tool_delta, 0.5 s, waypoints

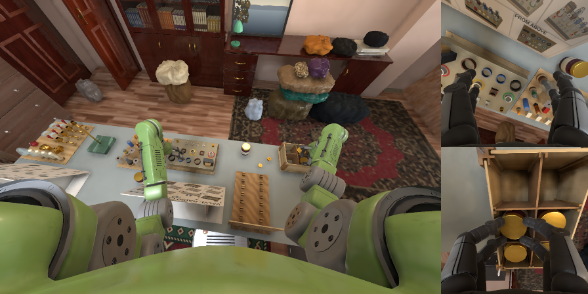R 500 774 386, 0 100 0, 12 0 99, 29, tips 19 -23 146, 18 22 145, -18 17 144, -18 -22 146. L -277 703 353, 0 100 0, -95 0 -31, 126, tips 18 74 147, 18 -74 147, -18 -74 147, -18 74 147. Base. Camera 870, 0 85 52, 100 0 0

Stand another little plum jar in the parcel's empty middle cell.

R501499504500500500485t499511496i500481493m500487495r500518493 L500500500m500500500r500500500 B500500500
